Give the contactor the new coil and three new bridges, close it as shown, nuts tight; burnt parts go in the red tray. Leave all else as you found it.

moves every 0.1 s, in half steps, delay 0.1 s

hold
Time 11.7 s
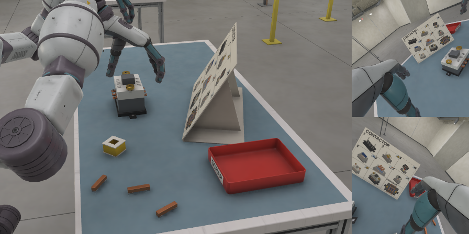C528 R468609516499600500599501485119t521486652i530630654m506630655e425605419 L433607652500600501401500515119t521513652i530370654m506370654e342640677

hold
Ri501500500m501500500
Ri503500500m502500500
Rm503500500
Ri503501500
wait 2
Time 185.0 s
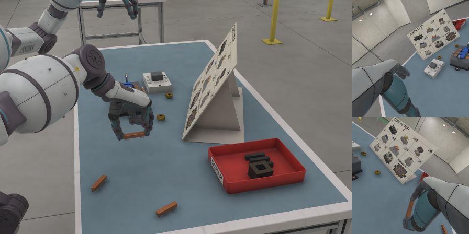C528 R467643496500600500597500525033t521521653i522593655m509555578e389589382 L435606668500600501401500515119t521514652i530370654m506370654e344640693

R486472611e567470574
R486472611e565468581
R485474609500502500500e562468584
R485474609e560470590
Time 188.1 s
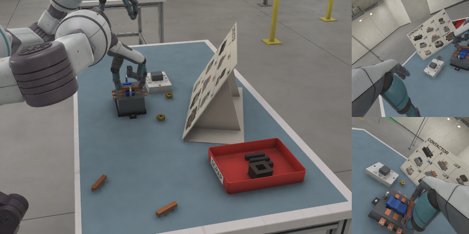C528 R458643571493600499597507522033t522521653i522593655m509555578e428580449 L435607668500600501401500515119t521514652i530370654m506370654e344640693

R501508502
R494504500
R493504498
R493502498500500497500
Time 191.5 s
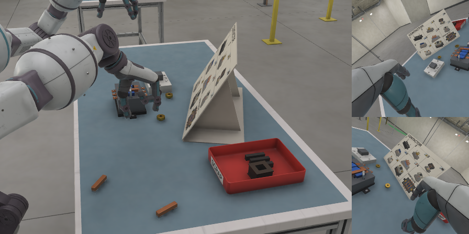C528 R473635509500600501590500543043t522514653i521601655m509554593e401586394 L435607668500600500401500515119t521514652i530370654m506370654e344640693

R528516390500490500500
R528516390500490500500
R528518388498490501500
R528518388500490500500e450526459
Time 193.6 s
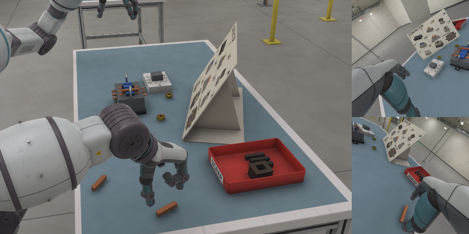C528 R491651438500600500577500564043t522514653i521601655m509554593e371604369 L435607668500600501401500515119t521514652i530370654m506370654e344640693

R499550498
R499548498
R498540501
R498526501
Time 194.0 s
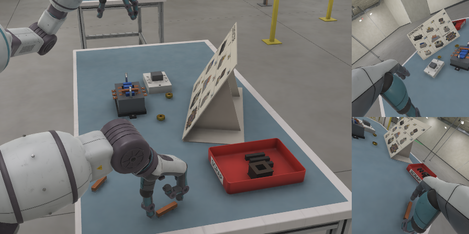C528 R490660438500600500577500564043t522514653i521601655m509554593e371608368 L435607668500600501401500515119t521514652i530370654m506370654e344640693

R500512500
Re499494498
hold
Rt499501500
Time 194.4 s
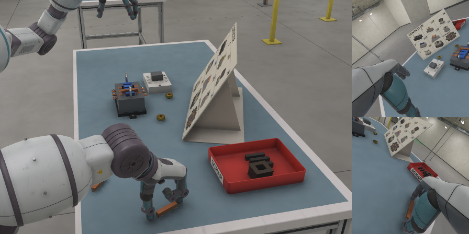C528 R490662438500600500577500564043t522514653i521601655m509554593e371608368 L435607668500600501401500515119t521514652i530370654m506370654e344640693

hold
R500504500t499503500i500497500
R500502500t500505500i500495500
R500500500
Ri500495500
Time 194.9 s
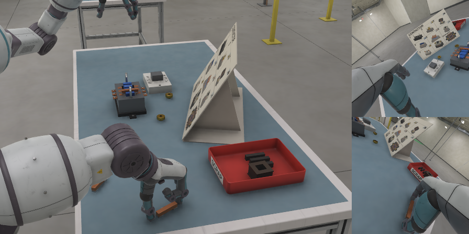C528 R490662438500600500577500564041t521515653i521599655m509554593e371608368 L435607668500600501401500515119t521514652i530370654m506370654e345640693

Rt500504500i500495500
Rt499504500i500495500
Rt500499500i500499500
Rt500505499i501495499m500500499
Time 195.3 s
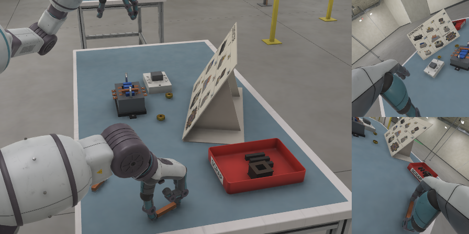C528 R490662438500600500577500564035t521519654i521594655m509554593e371608368 L435607668500600501401500515119t521514652i530370654m506370654e345640693

Rt501510499i502490499m500499496
Rt501515498i502486498
Rm500500496
Rt501516498i501486498m500500496
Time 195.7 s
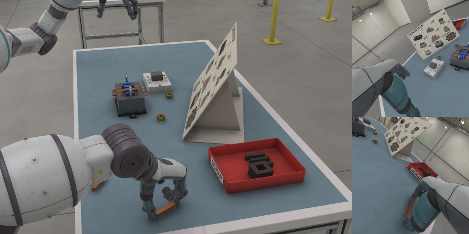C528 R490662438500600500577500564033t521519653i522593655m509554589e371608368 L435607668500600501401500515119t521514652i530370654m506370654e345640693

R500494500m500500496
R500484500m500500496
R500468503m500500496
R500454506
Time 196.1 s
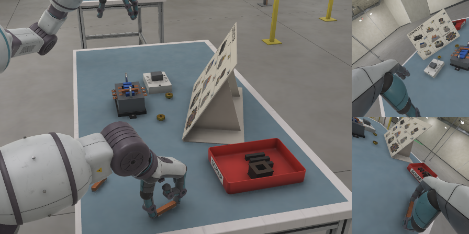C528 R490660438500600500577500564033t521520653i522593655m509554584e371608368 L435607668500600501401500515119t521514652i530370654m506370654e345640693

R495452519500502500500m500500496
R491462539500504500500
R485472563498506501500e516480510
R480478585498508501500m500502498e522478513
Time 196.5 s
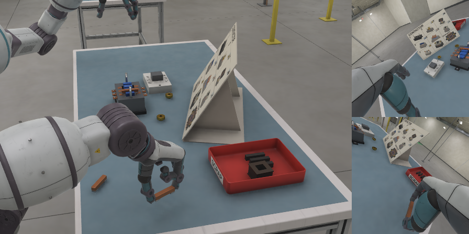C528 R489652444500600500578500562033t521520653i522593655m509554580e372605369 L435607668500600501401500515119t521514652i530370654m506370654e345640693

R475478601500510500500e528474518
R472480610500510500500e534478521
R472478612500510500500e536474524
R472476612502510499500e545478532
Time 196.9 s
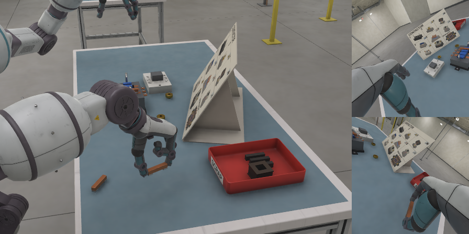C528 R484648464500600500582500557034t521520653i522593655m509556579e377600372 L435607668500600501401500515119t521514652i530370654m506370654e344640693

R472474612502510499500e546474537
R472480612501510502500e552478540
R473474614501508502500e554466546
R470484614501510502500
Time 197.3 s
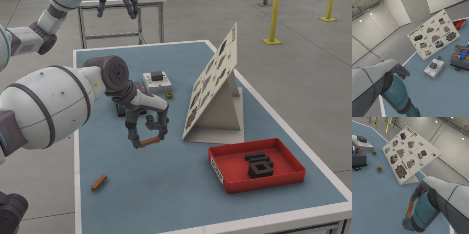C528 R479642487500600500586500550034t521520653i522593655m509556579e386595379 L435606668500600501401500515119t521514652i530370654m506370654e344639693

R473472614502510499500
R472476612500510500500e562470565
R473476611500510500500e562462574
R472476612500510500500
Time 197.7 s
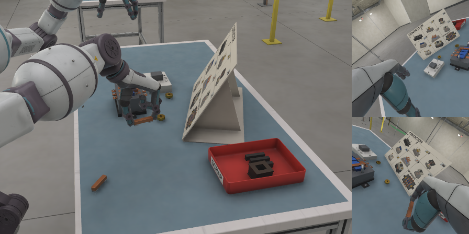C528 R473638510500600500590500544034t521520653i522593655m509556579e399590391 L435607668500600501401500515119t521514652i530370654m506370654e344640693

R472478612500510500500
R472480612500510500500e559468592
R473478614499510498500e554460596
R472482612499510498500e551464601
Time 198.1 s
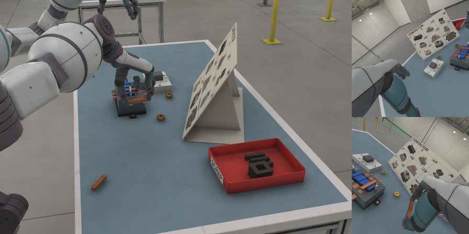C528 R467634532499600500593500537034t521520653i522593655m509556579e411583408 L435607668500600501401500515119t521514652i530370654m506370654e344640693

R472486612500510500500e548472604
R473492614500510500500e545478606
R473494614502510499500e540478613
R472498612502510499500e534480615
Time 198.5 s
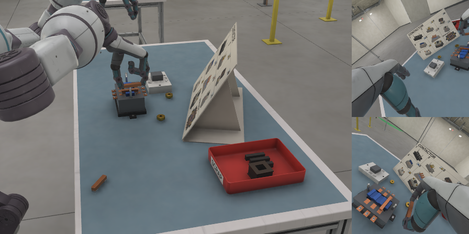C528 R462631556500600500595500530034t521520653i522593655m509556579e420576429 L435607668500600501401500515119t521514652i530370654m506370654e345640693

R474500600502510499500e525482602
R480506582500506500500e518488584
R485518557500504500500
R491536536500504500500t503515498
